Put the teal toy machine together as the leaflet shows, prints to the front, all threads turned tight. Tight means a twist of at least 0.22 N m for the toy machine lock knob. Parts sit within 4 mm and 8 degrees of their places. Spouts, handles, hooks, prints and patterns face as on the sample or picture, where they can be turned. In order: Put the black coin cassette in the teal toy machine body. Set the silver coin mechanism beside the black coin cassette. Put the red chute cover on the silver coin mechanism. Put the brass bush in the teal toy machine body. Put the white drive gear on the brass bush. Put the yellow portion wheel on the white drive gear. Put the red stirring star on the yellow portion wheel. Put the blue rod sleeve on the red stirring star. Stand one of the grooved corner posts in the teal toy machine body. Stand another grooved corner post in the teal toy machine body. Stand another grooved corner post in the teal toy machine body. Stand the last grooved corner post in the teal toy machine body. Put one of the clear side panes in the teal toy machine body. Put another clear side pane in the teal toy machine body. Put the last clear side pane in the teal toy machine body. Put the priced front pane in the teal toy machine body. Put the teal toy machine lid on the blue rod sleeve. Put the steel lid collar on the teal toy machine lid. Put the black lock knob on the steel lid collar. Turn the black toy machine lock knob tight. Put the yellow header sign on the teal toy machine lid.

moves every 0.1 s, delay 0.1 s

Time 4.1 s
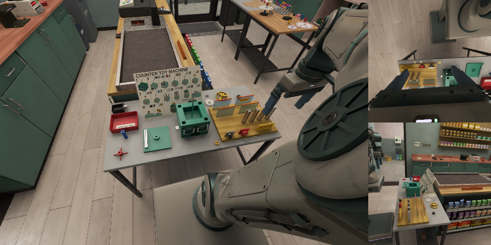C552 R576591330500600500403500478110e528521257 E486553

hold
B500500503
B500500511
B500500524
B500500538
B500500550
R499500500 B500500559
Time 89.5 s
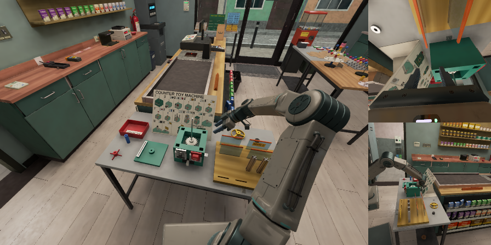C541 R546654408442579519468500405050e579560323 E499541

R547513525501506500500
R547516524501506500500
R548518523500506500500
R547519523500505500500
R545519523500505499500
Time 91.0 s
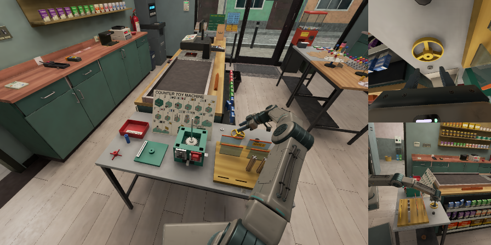C541 R591674430446579529452500412050e590598336 E499541

R500500500
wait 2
R500506500
R500513500
R500520500
R500522501
R500519501
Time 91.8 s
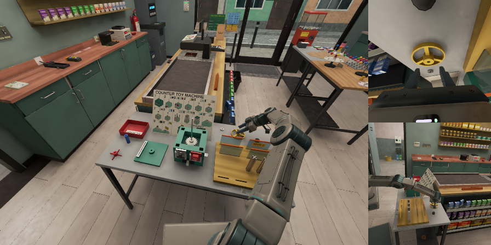C541 R591680430446579529453500412050e590601337 E499541

R500515500
R501508500
R501505500
hold
hold
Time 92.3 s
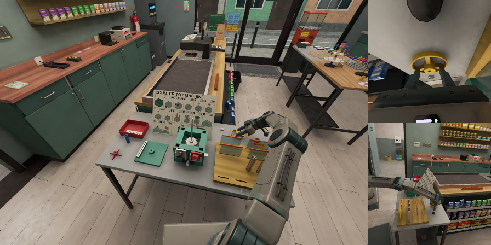C541 R591685430446579529453500412050e590606338 E499541

hold
R500499500500501500460
R500500500500501500460
R500500500500500500460
R499500500500500500490
R499500500500500500490
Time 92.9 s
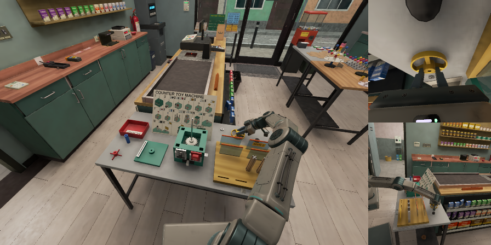C541 R591685430447579530452500412028e590606338 E499541

R500500500500500500490
hold
R500500500
hold
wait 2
R498494499
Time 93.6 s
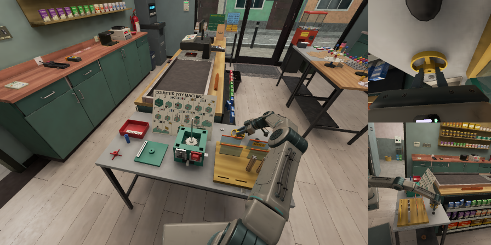C541 R591685430447579530452500412028e590606338 E499541

R495486498
R489476495500499500500
R482470492500498500500
R474465488500497500500
R468462485500497500500e490451488
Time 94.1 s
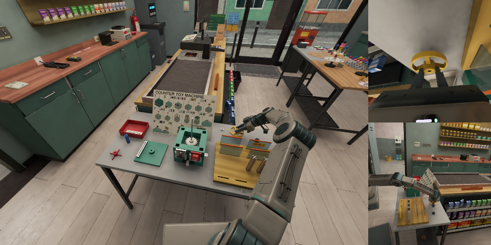C541 R585675428446579529453501412028e590596336 E499541

R464461484500497500500
R463462484500497500500
R462463483499497500500
R463463483500497500500
R462463483500497501500
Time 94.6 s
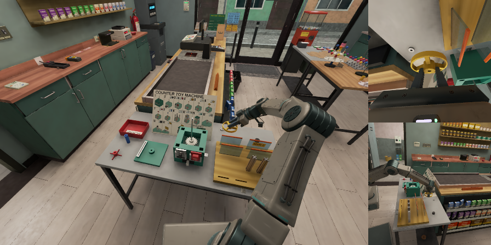C541 R567656420445579526458501409028e584572329 E499541

R463463483500497501500
R463463483499497500500
R462463483500497500500
R462463483500497500500
R463464483500497501500
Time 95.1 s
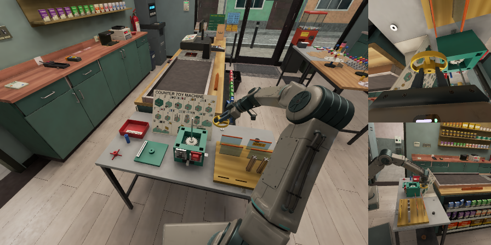C541 R548638412444579524462501408028e575555320 E499541

R463463483500497501500
R462464483500496500500
R462464482
R461465482499497500500
R459468482500497501500
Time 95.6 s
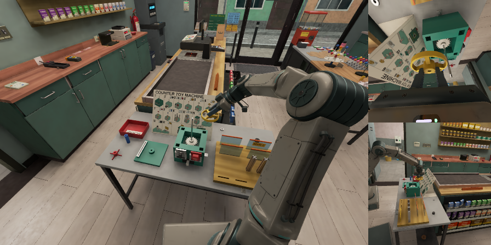C541 R529620403443579521466501406028e564542310 E499541

R458473481500496501500
R460483481500497500500
R465492483499498500500
R475502488500498500500
R485507494
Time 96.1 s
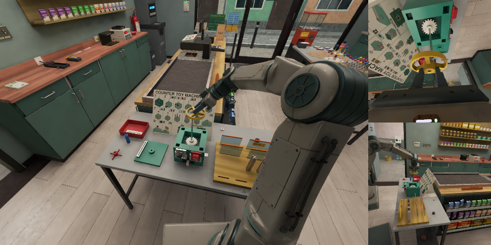C541 R509610395441579518471500404028e554534302 E499541

R494508497
R498506499
hold
hold
hold
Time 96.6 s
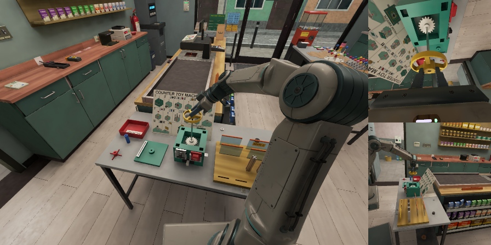C541 R506613393441579518472501404028e553534303 E499541

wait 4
R500501500
R500504500
R500506500
R500506500
R500506501
R500506500
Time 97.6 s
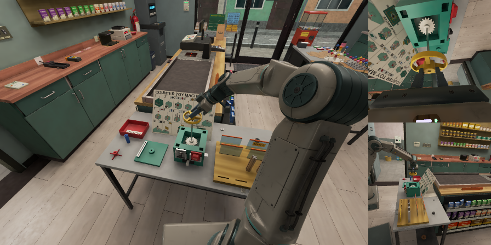C541 R506615393441579518472501404028e554534303 E499541

R501506500
R501505500
R500506500
R500506500
R500506500
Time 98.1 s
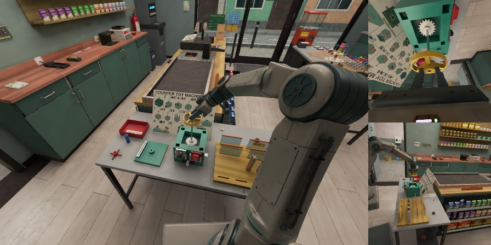C541 R506618394441579518472501404028e554535304 E499541

R500504500
hold
hold
hold
R500507500
R500515500
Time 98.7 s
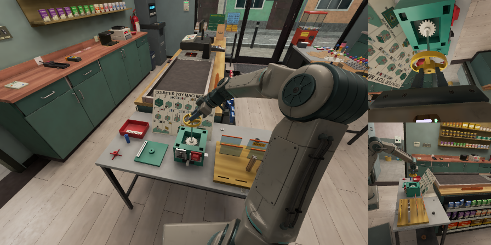C541 R506620394441579518472501404028e555536305 E499541

R500525500
R501531500
R500535500
R500535500
R500535500
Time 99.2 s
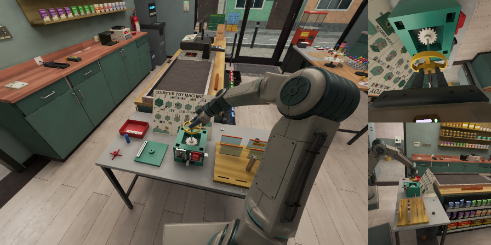C541 R506634394441579518472501404028e558540311 E499541

R500535500
R500536500
R500534500
R501527500
R501518500
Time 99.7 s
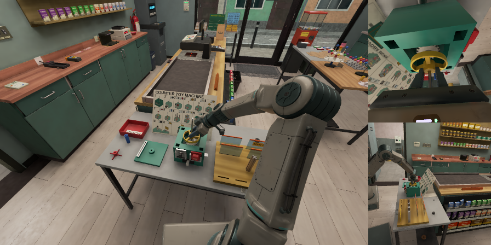C541 R506652394441579518472501404028e563548320 E499541

R500510499
R500505500
R500502500
hold
hold
R500501500500500500512
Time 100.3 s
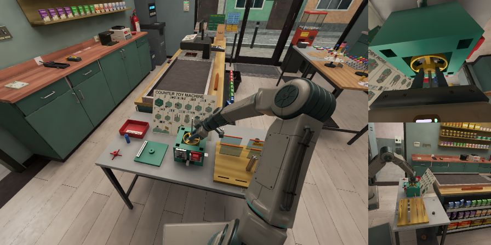C541 R506656394441579518472501404028e565551322 E499541

hold
hold
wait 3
R504494498
R508487497
R511477497
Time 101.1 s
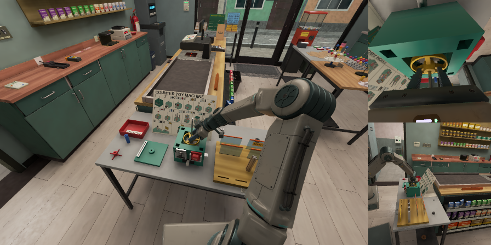C541 R507656393441579518472501404040e565551322 E499541

R507470498500499500500
R493463502499498500500
R477459506499496500506
R462461507500495500500
R456468503500495500500
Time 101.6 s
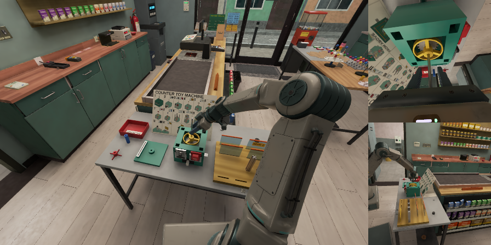C541 R506640394441579516474500403046e561544315 E499541

R450480497500496500500
R447492493500496500500
R446505490500496500500
R447513489500496500500
R447518490501496500500
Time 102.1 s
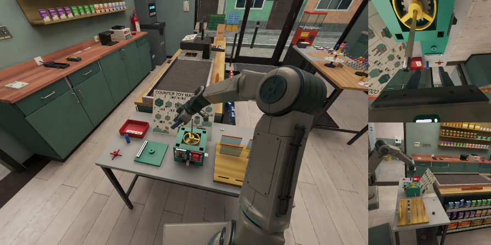C541 R481631393440579511482500402046e549542317 E499541

R448519492501496501500
R448521495500495501500
R449522498500495500500
R448522499501495500500
R448521498501495500500
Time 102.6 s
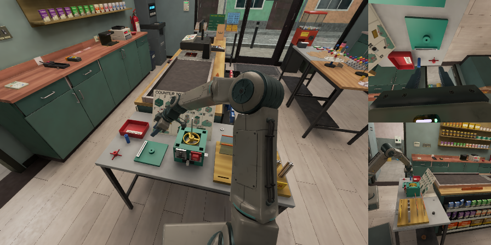C541 R454642390439579506490500400046e537549328 E499541

R449522499500494500500e463523519
R449522500500494500500
R448522500500494500500
R449521499500495500500
R449522499500495500500
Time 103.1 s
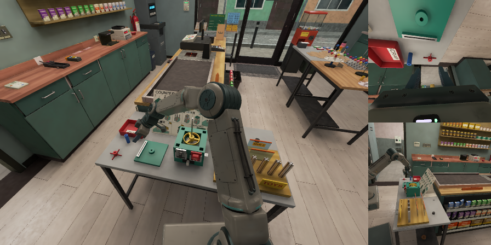C541 R428653390439579500501501400046e519561338 E499541

R449523499500495500500
R449523500500495501500
R451524500501494501500
R458524500501495500500
R465522499500496500500
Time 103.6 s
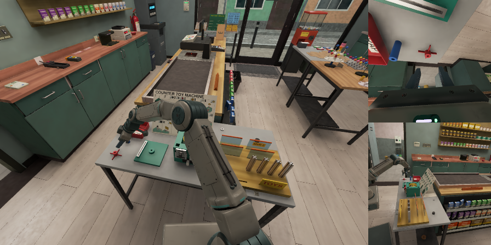C541 R402664390439579494510500401046e498579343 E499541

R476518500
R486516500
R494511500
R499506500
R500502500
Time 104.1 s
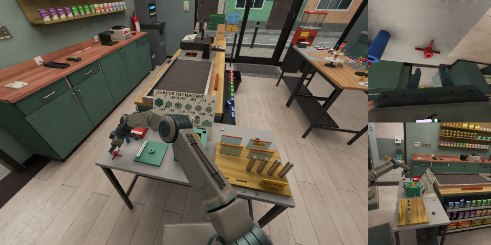C541 R391674390439579492514500401046e488592344 E499541

R501501500500499500500
hold
hold
hold
hold
hold
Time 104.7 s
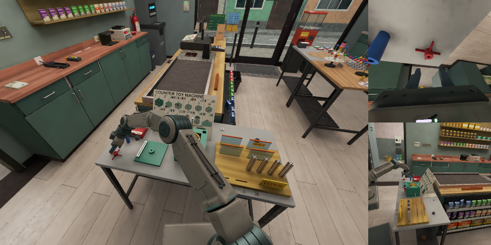C541 R391674390439579491515500401046e488592344 E499541

R500506500
R500513500
R499521499
R499522499501500500500
R500520499
R500514500
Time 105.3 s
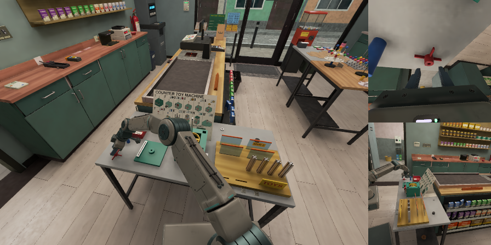C541 R390681390439579491515501401046e487597345 E499541

R500508501
R500505500
hold
hold
hold
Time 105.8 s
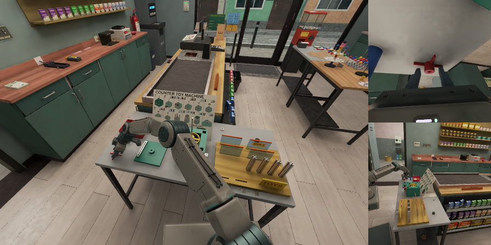C541 R390686390439579492515501401046e487600345 E499541

R500499500500500500460
R500500500500500500460
R500500500500500500460
R500500500500500500490
R500500500500500500490
R500500500500500500490
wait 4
R503494500
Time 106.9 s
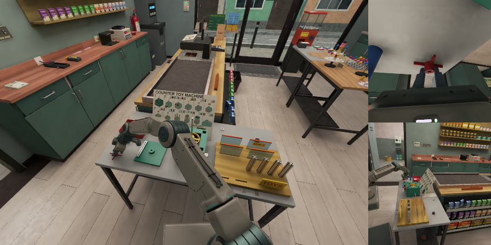C541 R390686390439579492515501401023e487600345 E499541

R506487500
R514477501
R522472501
R533467502
R541464501
